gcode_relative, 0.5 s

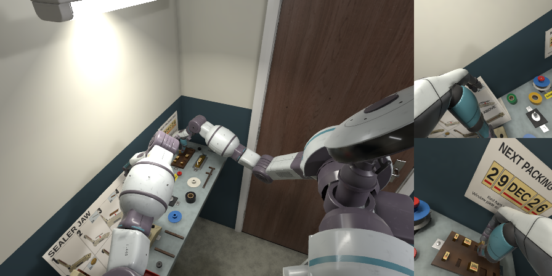R 761 -557 922, 2 -1 -100, 99 -14 2, 0, tips 21 44 153, 24 73 155, 9 54 85. L 687 -96 1151, 0 0 -100, -100 0 0, 119, tips 21 13 152, 30 -130 154, 6 -130 154. Base. Camera 224 475 1884, 26 -75 -60, -94 -34 1

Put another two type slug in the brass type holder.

T1 G91 G1 X-86.0 Y-7.0 Z18.5 A0.2 B-0.8 C0.3 S0.0
T1 M100 (middle) 0.0 0.0 -3.2
